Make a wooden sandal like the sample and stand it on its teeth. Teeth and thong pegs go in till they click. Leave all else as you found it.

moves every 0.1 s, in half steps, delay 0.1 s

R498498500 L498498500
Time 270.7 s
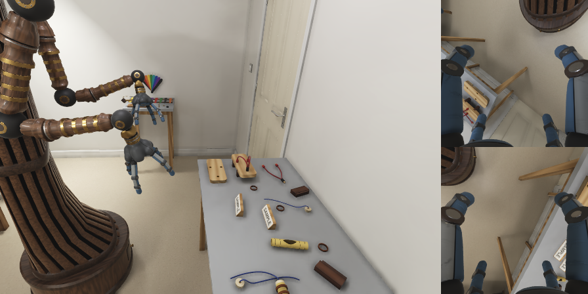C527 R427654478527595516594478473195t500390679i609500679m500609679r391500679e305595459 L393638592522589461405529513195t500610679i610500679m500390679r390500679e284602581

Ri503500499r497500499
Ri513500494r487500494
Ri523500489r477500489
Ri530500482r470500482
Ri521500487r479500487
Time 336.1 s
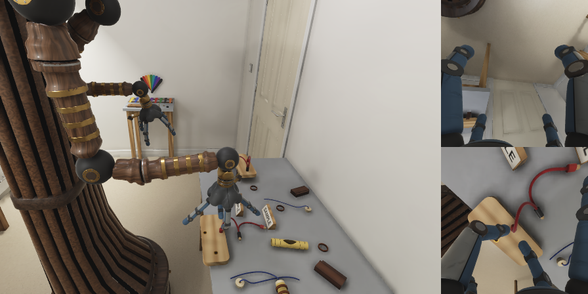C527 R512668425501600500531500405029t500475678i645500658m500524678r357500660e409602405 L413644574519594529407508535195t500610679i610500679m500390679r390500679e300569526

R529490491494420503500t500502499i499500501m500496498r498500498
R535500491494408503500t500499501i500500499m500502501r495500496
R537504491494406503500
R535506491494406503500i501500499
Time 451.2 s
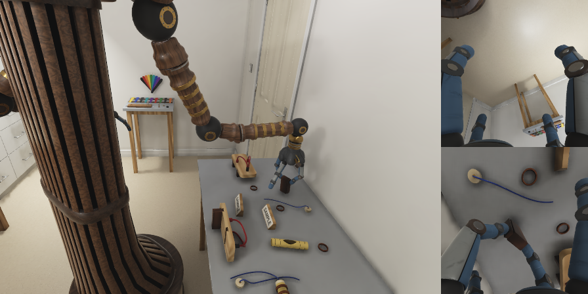C527 R593667498498600498433500574041t500471679i637500664m500532678r365500667e494594479 L342650575493594534409508460195t500610679i610500679m500390679r390500679e295575462

R504504504483500516500t500528483i492500505m500461475r501500501
R504506504485500513500i492500505m500461475r503500502
R502506502489500511500i492500505r502500501
R500504500i492500505r502500502
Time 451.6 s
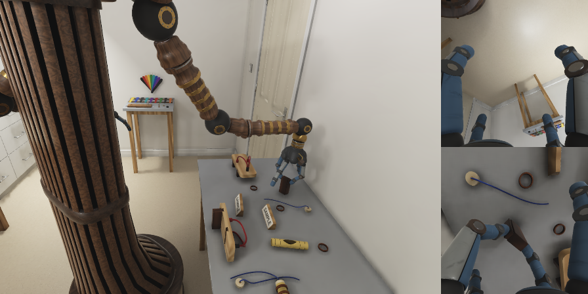C527 R594669499487598487433500574039t500473678i629500670m500531677r368500669e504588484 L342650575493594534409508460195t500610679i610500679m500390679r390500679e295575461

R498500500t500520489i495500503m500469483r502500501
Rt500507497i501500499m500489496r501500500
Rt500499500i505500497m500501500r499500499
Rt500499500m500501500
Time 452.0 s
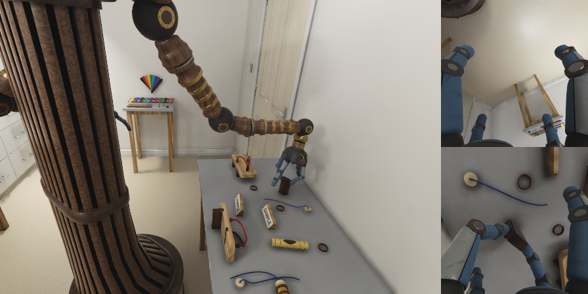C527 R594669499485598486433500574040t500472678i624500673m500531678r374500673e504587484 L342650575493594534409508460195t500610679i610500679m500390679r390500679e295575461

Rt500499500m500502500r494500496
Rt500499500m500502500
R498500498t500493500i504500498m500506500r495500496
Rt500489500i511500493m500508501r487500490
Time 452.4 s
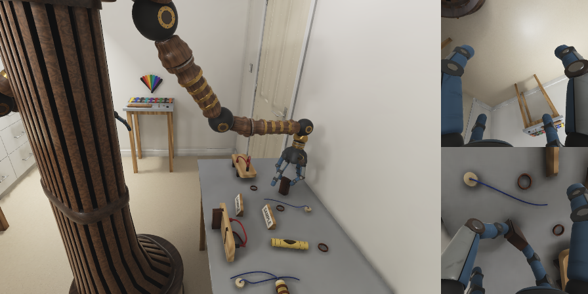C527 R594669499485598486433500574046t500469678i628500671m500534678r372500672e504587484 L342650575493594534409508460195t500610679i610500679m500390679r390500679e295575461

Rt500492500i513500491m500505501
Ri511500491r489500492
R498498500500502500500i507500494r494500495
R498498498498512496500i505500496r495500496
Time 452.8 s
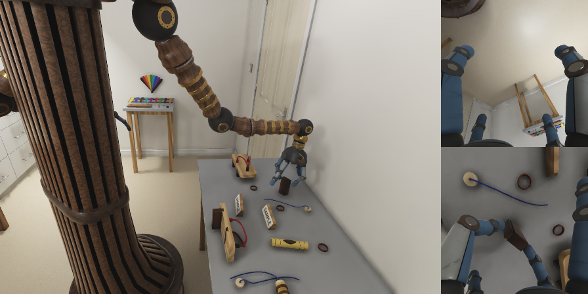C527 R594669499485598486433500574061t500460678i642500661m500540679r363500666e504587484 L342650575493594534409508460195t500610679i610500679m500390679r390500679e295575461

R498496498495528490500r493500494
R496496498494550482500i501500499r493500494
R494498499492570477500r495500495
R494498499494582474500e461516512
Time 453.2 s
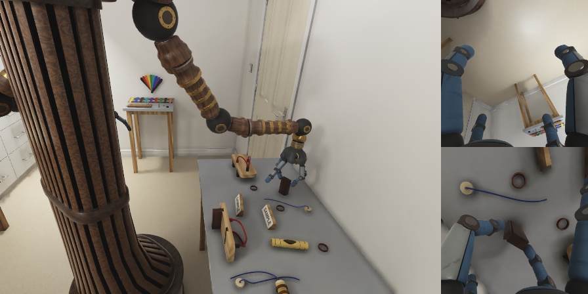C527 R594669499491599486458509590061t500460678i645500658m500540679r356500659e498590484 L342650575493594534409508460195t500610679i610500679m500390679r390500679e295575461

R494498499496586472500
R496498498497588470500
R494498499501588470500
R494498499503584472500
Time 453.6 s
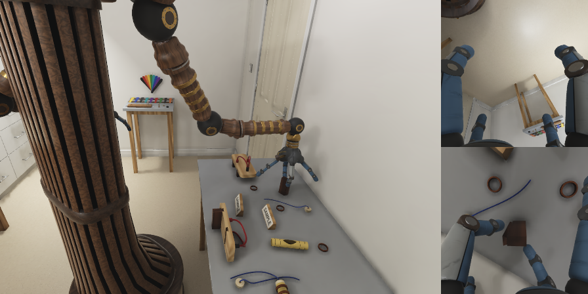C527 R594669499503599485527513596061t500460678i646500658m500540679r354500657e489594485 L342650575493594534409508460195t500610679i610500679m500390679r390500679e295575461

R496498496504576476500e466508505
R498498498504558482500
R496500498505536488500t500502500m500497500
R498500496501516494500t500504500m500495500
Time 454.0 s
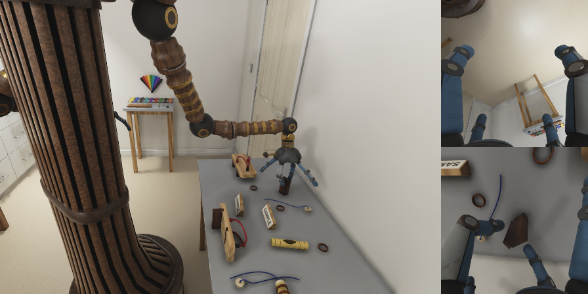C527 R593669498512598485572502570061t500460678i646500658m500540679r354500657e483596486 L342650575493594534409508460195t500610679i610500679m500390679r390500679e295575462

R498498498500504498500m500495500
Rt500504501m500495500
Rt500504501m500495500
Rt500505500m500495500
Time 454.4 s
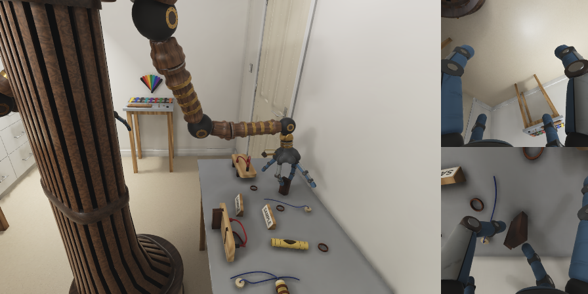C527 R593669498514598484575500566050t500465679i646500658m500534679r354500657e482596486 L342650575493594534409508460195t500610679i610500679m500390679r390500679e295575462

Rt500506500m500495500
Rt500506500m500495500
Rt500505500m500494500
Rt500506500m500494500
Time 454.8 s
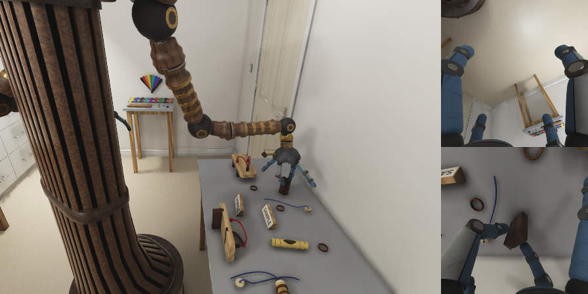C527 R593669498514598484575500567037t500472679i646500658m500528679r354500657e482596486 L342650575493594534409508460195t500610679i610500679m500390679r390500679e295575461

Rt500506500m500494500
Rt500506500m500494500
Rt500506500m500494500
Rt500506500m500494500
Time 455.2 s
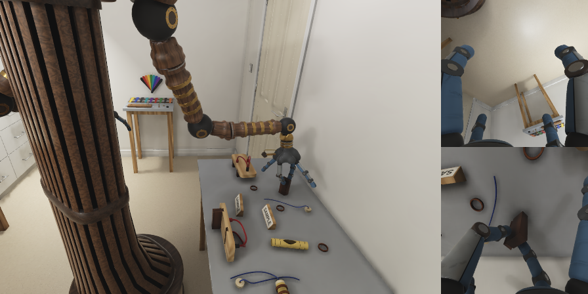C527 R593669498514598484575500567022t500479679i646500658m500521679r354500657e482596486 L342650575493594534409508460195t500610679i610500679m500390679r390500679e295575461

Rm500496499
Rt500511494i497500502m500483490r502500502
Rt500521486i492500506m500468478r505500504
Rt500528479i492500506m500458467r508500506
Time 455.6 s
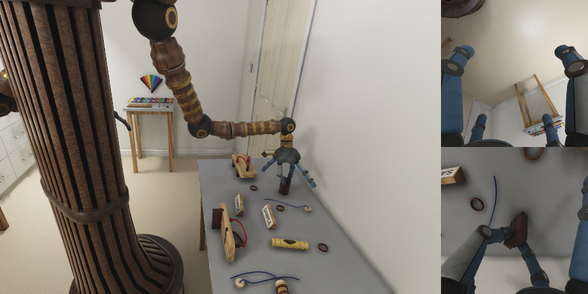C527 R593669498514598484575500567016t500483679i643500659m500519679r355500658e482596486 L342650575493594534409508460195t500610679i610500679m500390679r390500679e295575461

R500496498i492500506r508500506
R500480498t500528480i492500506r508500506
R498460498502500500500t500527481i492500505r508500505
R498434500506500497500i492500505r508500505
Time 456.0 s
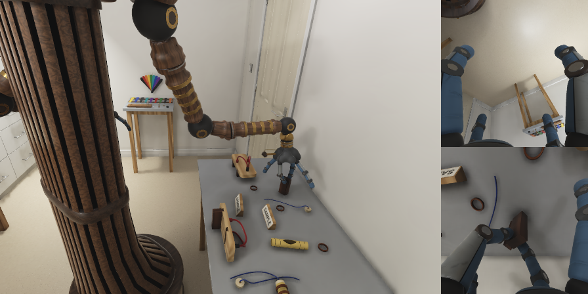C527 R593666498513598485575500567015t500484678i633500667m500518679r365500666e482596486 L342650575493594534409508460195t500610679i610500679m500390679r390500679e295575461

R498410498510500495500i492500505m500458468r508500505
R498402496521498490500i493500504r506500504e481508494
R495408494531496485500i492500504r506500504e474514484
R495430494529496487500i493500504r506500504
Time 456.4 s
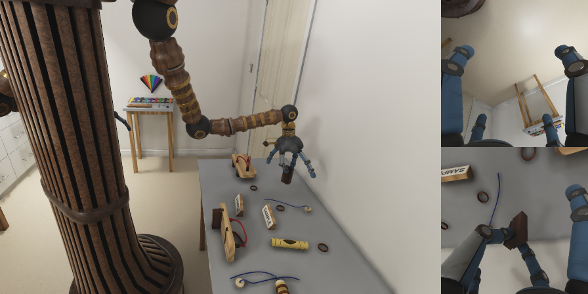C527 R593647498520598497574487567015t500484678i624500673m500518679r374500671e478599483 L342650575493594534409508460195t500610679i610500679m500390679r390500679e295575461

R500454496521498490500i494500503r507500504
R500478498512498495500i495500503r507500504
hold
hold
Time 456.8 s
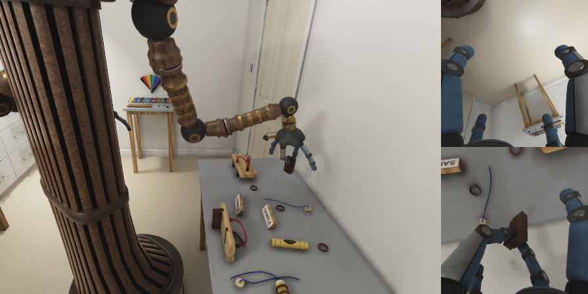C527 R593639498526596510571474566015t500484678i616500677m500518679r382500676e476600481 L342650575493594534409508460195t500610679i610500679m500390679r390500679e295575462

hold
hold
hold
hold
R500500498
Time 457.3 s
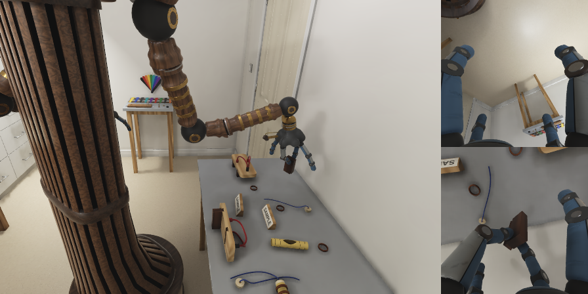C527 R593639498526596510571474566015t500484678i615500677m500518679r384500677e476600481 L342650575493594534409508460195t500610679i610500679m500390679r390500679e295575462

hold
hold
R498498498
hold
B500500497
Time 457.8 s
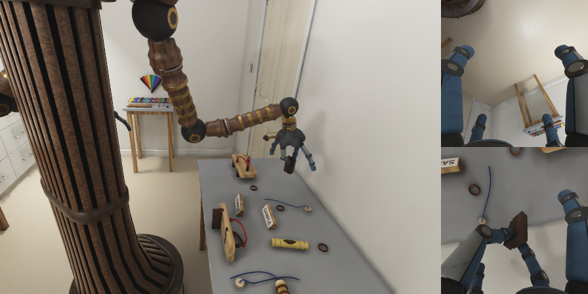C527 R593639498526596510571474566015t500484678i615500677m500518679r384500677e476600481 L342650575493594534409508460195t500610679i610500679m500390679r390500679e295575462

B498501490
B496502479
B495503467
B494504457
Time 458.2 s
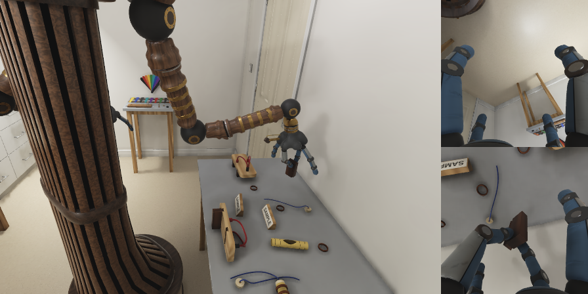C527 R594639485526596508575474561015t500484678i615500677m500518679r384500677e475600475 L348650577496594534407508465195t500610679i610500679m500390679r390500679e293575467

B492506449
B490506441
B489507434
B489507429
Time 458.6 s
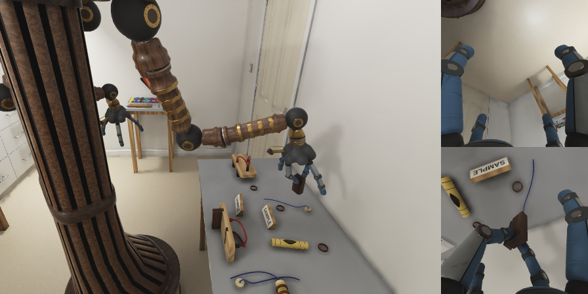C527 R590639447527596503585474547015t500484678i615500677m500518679r384500677e471600458 L364650581502594534402508483195t500610679i610500679m500390679r390500679e291575483

B489508425
B488508423
B488508423
B488507425
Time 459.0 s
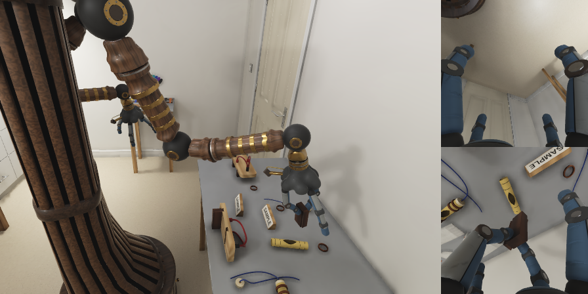C527 R574639399527596497593474525015t500484678i615500677m500518679r384500677e462600438 L387650583510594533401508506195t500610679i610500679m500390679r390500679e292575504

B489507429
B490506434
Rt500527482m500458467r501500500 B491506440
B492505447
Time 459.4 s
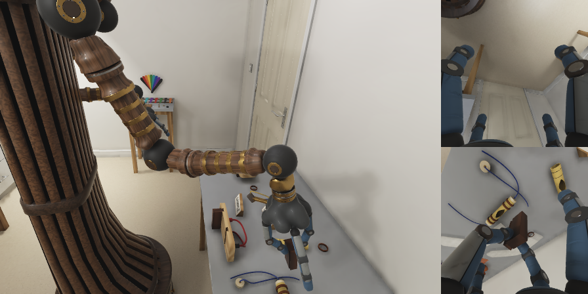C527 R552639360526596492596474506015t500484678i615500677m500518679r384500677e450600422 L406650579516594530404508526195t500610679i610500679m500390679r390500679e298575522

B493504457
B494503467
B496502478
B498501488
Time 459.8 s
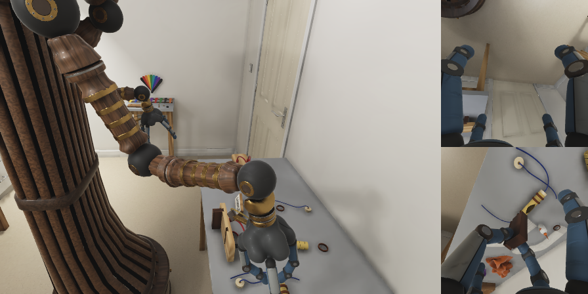C527 R537639343525596489596474495015t500484678i615500677m500518679r385500677e442600414 L415650576519594528407508537195t500610679i610500679m500390679r390500679e302575530

hold
hold
hold
hold
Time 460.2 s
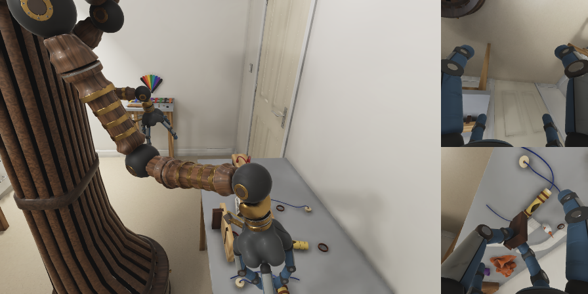C527 R536639342525596489597474495015t500484678i615500677m500518679r385500677e442600414 L416650576519594528408508537195t500610679i610500679m500390679r390500679e302575531

hold
hold
hold
R498498502500498500500
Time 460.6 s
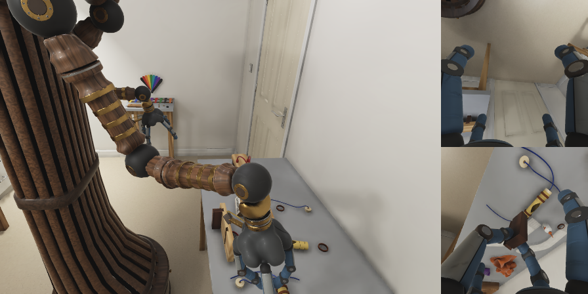C527 R536639342525596489596474495015t500484678i615500677m500518679r385500677e442600414 L416650576519594528408508537195t500610679i610500679m500390679r390500679e302575531

R493500517498488500500
R485502533494476503500
R471504561490456505500
R465504585486438505500
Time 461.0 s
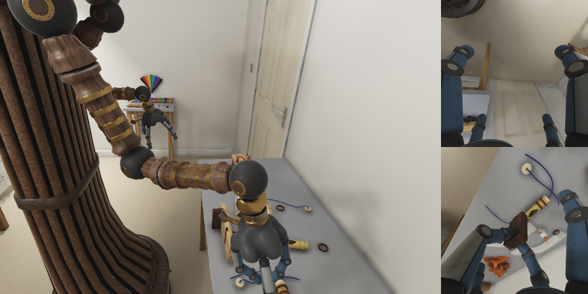C527 R533640350525596489596477515015t500484678i615500677m500518679r385500677e433603413 L416650576519594528408508537195t500610679i610500679m500390679r390500679e302575531

R460504596486428505500
R457504604486422505500
R457502606486420505500
R457500606486420505500
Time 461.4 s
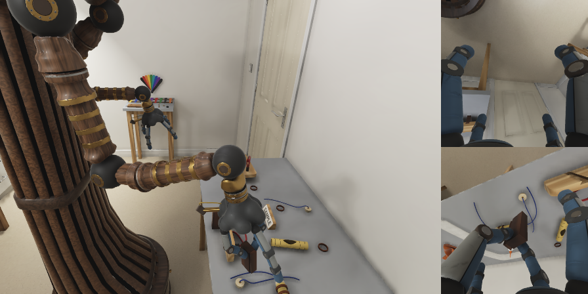C527 R524641372527596492572485568015t500484678i615500677m500518679r385500677e412609406 L416650576519594528408508537195t500610679i610500679m500390679r390500679e302575531

R459500606486422505500
R459500604486422503500
R460502596488428505500
R465506585493436507500
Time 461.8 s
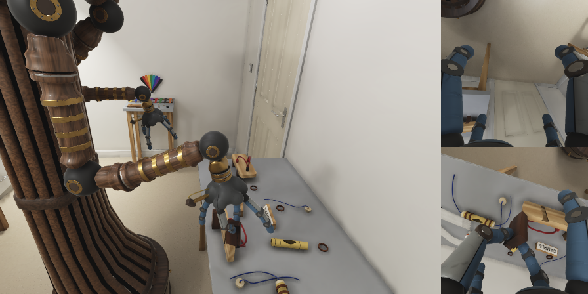C527 R515641395527596497523497597015t500484678i615500677m500518679r385500677e399609399 L416650576519594528408508537195t500610679i610500679m500390679r390500679e302575531

R472510571497446508500
R479510556497456508500t500526482m500457466
R485508539499470508500
R490506523501482506500
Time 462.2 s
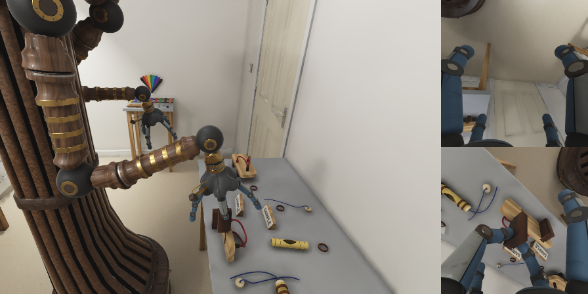C527 R510643408521598502489501599015t500484678i615500677m500518679r385500677e398609398 L416650576519594528408508537195t500610679i610500679m500390679r390500679e302575531

R495502510502492502500
hold
hold
hold
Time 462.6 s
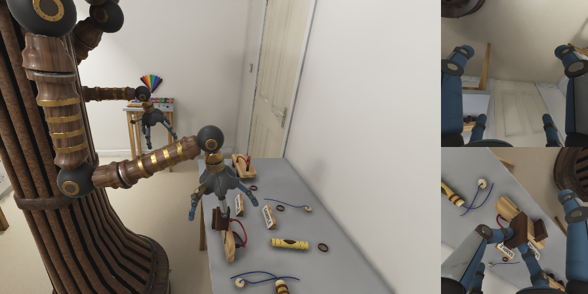C527 R510644409520598503486500599015t500484678i615500677m500518679r385500677e398609398 L416650576519594528408508537195t500610679i610500679m500390679r390500679e302575531

hold
R500500498
R502500498
hold
hold
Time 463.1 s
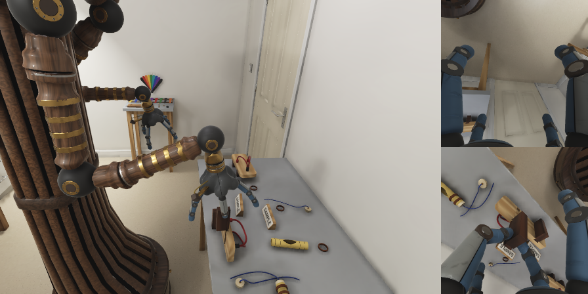C527 R510644409520598503486500599015t500484678i615500677m500518679r385500677e398609398 L416650576519594528408508537195t500610679i610500679m500390679r390500679e302575531

hold
R498502500
R496506502
R496508500
R498508500e497500490
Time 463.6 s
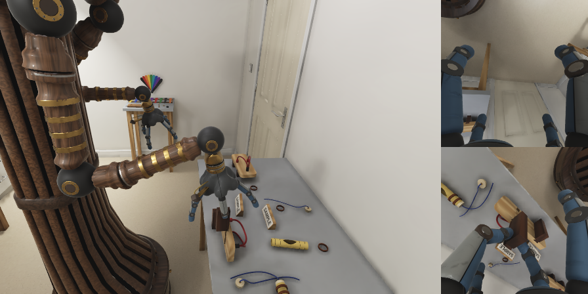C527 R510645409520598503486500599015t500484678i615500677m500518679r385500677e398609398 L416650576519594528408508537195t500610679i610500679m500390679r390500679e302575531

R500506500500498500500
R502502500
R502502498
R498504498
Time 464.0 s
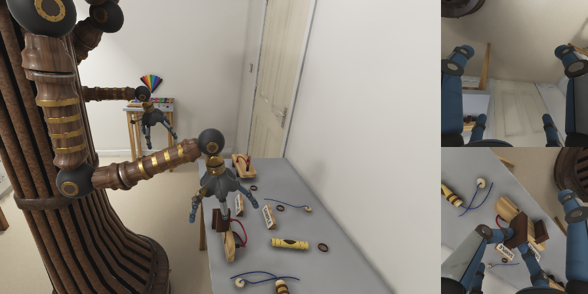C527 R510646410520598503485500599015t500484678i615500677m500518679r385500677e398609397 L416650576519594528408508537195t500610679i610500679m500390679r390500679e302575531

R498506500
R498506500
R498508498
R498508498
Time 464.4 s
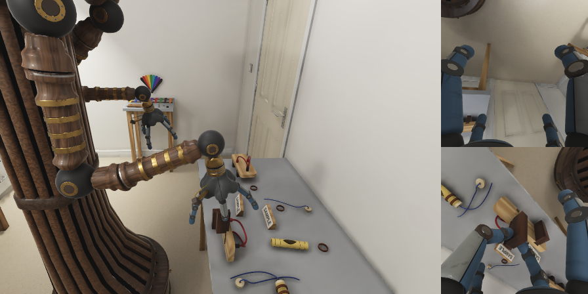C527 R510648410520598503485500599015t500484678i615500677m500518679r385500677e397609396 L416650576519594528408508537195t500610679i610500679m500390679r390500679e302575531

R498504500
hold
hold
hold
R498510498t500530479m501453459
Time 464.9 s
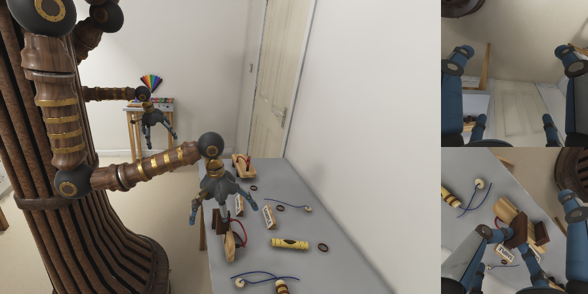C527 R510649410520598503485500599015t500484678i615500677m500518679r385500677e397609396 L416650576519594528408508537195t500610679i610500679m500390679r390500679e302575531

R498522498m501452458
R498532500t500531478
R500540500
R498544498502502500500
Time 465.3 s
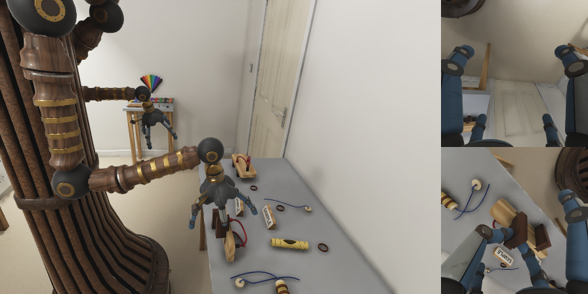C527 R510656409520598503485500599015t500484678i615500677m500518679r385500677e395609395 L416650576519594528408508537195t500610679i610500679m500390679r390500679e302575531

R498544498
R498544498
R498542498
R500534500
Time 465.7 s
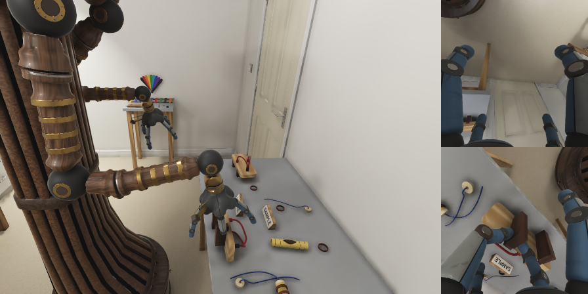C527 R510666409520598504486499599015t500484678i615500677m500518679r385500677e394609393 L416650576519594528408508537195t500610679i610500679m500390679r390500679e302575531

R500526500
R500520500
R500518500
R502524500
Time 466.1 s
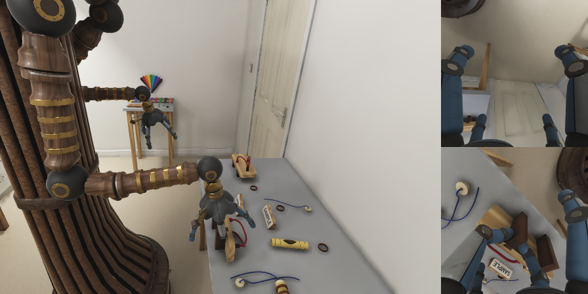C527 R510669409521598504486499599014t500484678i615500677m500518678r385500677e393609393 L416650576520594528408508537195t500610679i610500679m500390679r390500679e302575531

R504530500t500533476m500454461
R504530500
hold
R502522500
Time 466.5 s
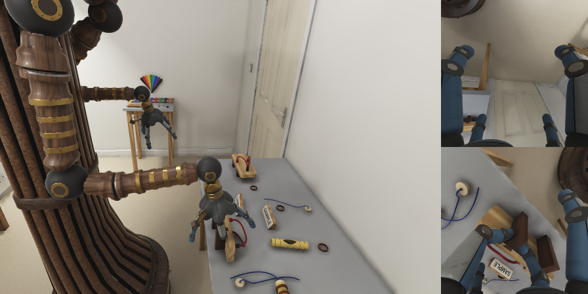C527 R510670409521598504486499599014t500484678i615500677m500518678r385500677e393609393 L415650576520594528408508537195t500610679i610500679m500390679r390500679e302575531

R500512500
R498502500
R498494500
R498490500
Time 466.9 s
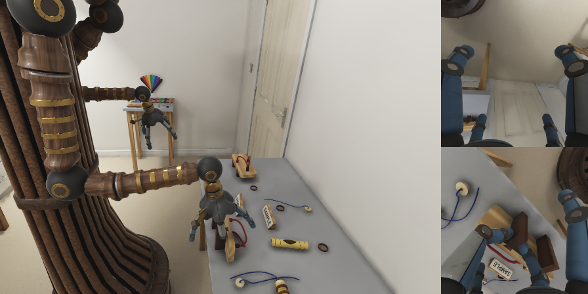C527 R510669409520598504486499599014t500484678i615500677m500518678r385500677e393609393 L416650576519594528408508537195t500610679i610500679m500390679r390500679e302576531

R498488500
hold
hold
hold
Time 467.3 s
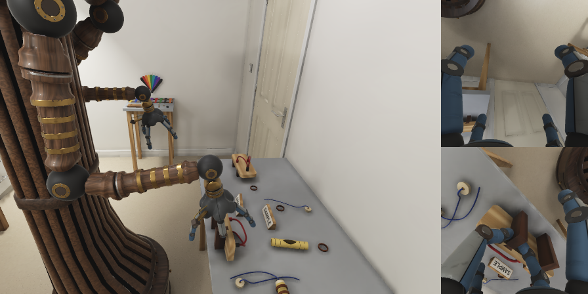C527 R510668409520598504486499599015t500484678i615500677m500518678r385500677e393609393 L416650576519594528408508537195t500610679i610500679m500390679r390500679e302576531

hold
R498500500
R498502500
R498504500
R498504500t500525483m499462472
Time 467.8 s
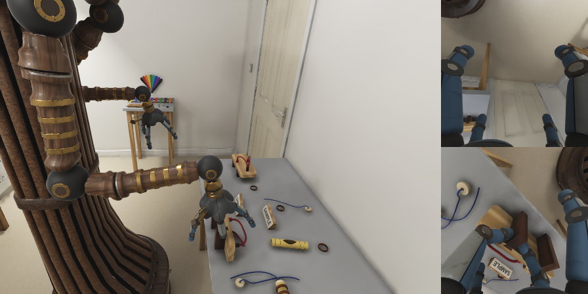C527 R510669409520598504486499599015t500484678i615500677m500518678r385500677e393609393 L416650576519594528408508537195t500610679i610500679m500390679r390500679e302575531

Rt500509495m500486493
Rt500499500m500501500
Rm500501500
R500500498t500499499m500501499
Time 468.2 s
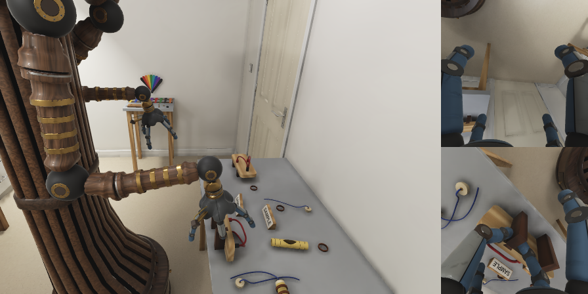C527 R510669409520598504486499599019t500482679i615500677m500520679r385500677e393609393 L416650576520594528408508537195t500610679i610500679m500390679r390500679e302575531

Rt500499499m500502499
Rt500495500i506500497m500505500r494500497
Rt500489501i517500491m500511500r484500491
Ri520500489m500509500r483500491
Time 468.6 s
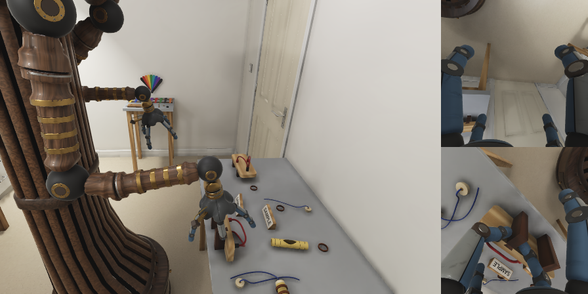C527 R510669409520598504486499599031t500476678i622500674m501526679r378500674e393609393 L416650576519594528408508537195t500610679i610500679m500390679r390500679e302575531

Rt500494500i518500488m499505500r484500490
Ri512500491r487500491
Rt500499500i509500492r488500491
R498496500i509500492
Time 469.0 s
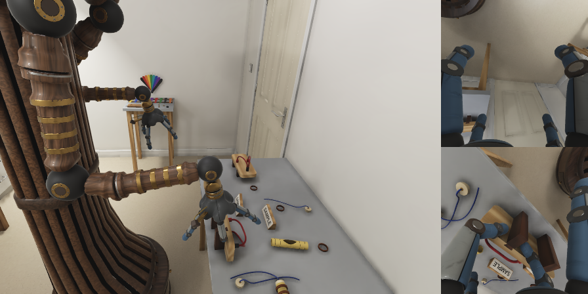C527 R510669409520598504486499599041t500470679i639500663m500531679r359500661e393609393 L416650576519594528408508537195t500610679i610500679m500390679r390500679e302575531

R496486498i505500496r496500496
R494472499500502500500i505500496
R492458501502512504500i504500496r499500499
R494452505505524508500t500499500m500501500
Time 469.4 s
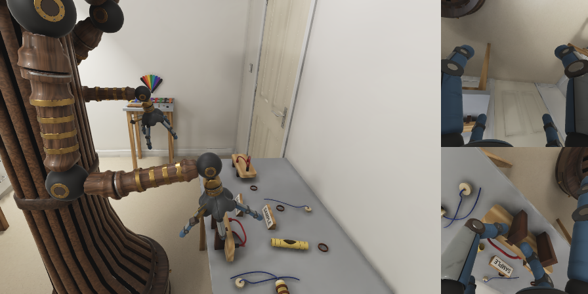C527 R509663409519598504490498599042t500470679i644500660m500531679r355500658e393609394 L416650576519594528408508537195t500610679i610500679m500390679r390500679e302575531

R503466510505548514500i503500497
R511484515506570520500t500499500i505500496
R518496520506584524500
R520502522502590524500i502500498
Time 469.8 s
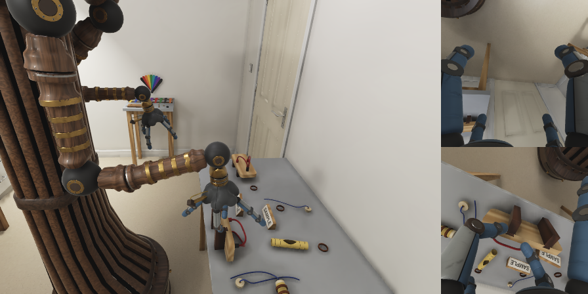C527 R511659412508600502539495592044t500468679i646500658m500532679r354500658e404609403 L416650576520594528408508537195t500610679i610500679m500390679r390500679e302575531

R520504520498590522500
R518502520494588521500
R518502520492586521500e565484558
R516502519490580519500e561482557
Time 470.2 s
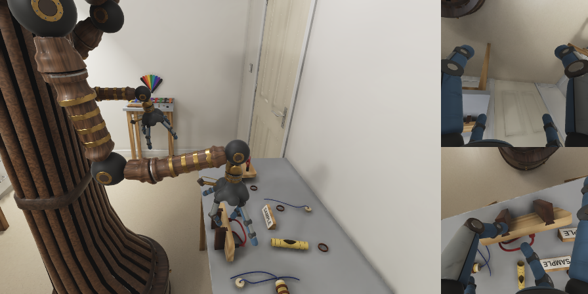C527 R515660417491600499588509546044t500468679i646500658m500532679r354500658e419607416 L416650576519594528408508537195t500610679i610500679m500390679r390500679e302575531

R512502517489562515500
R507500507491540509500
R502498502496518502500
hold
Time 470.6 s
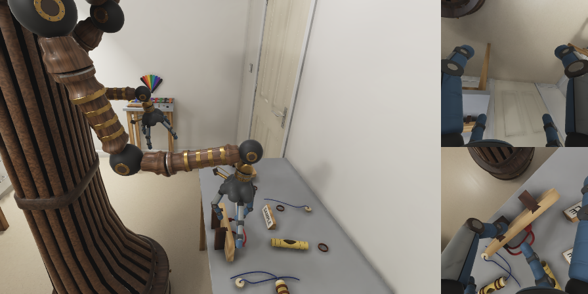C527 R516660420482598497597518513044t500468679i646500658m500532679r354500658e426605422 L416650576519594528408508537195t500610679i610500679m500390679r390500679e302575531

hold
R498500498
R498500498500500500500
hold
R498502500
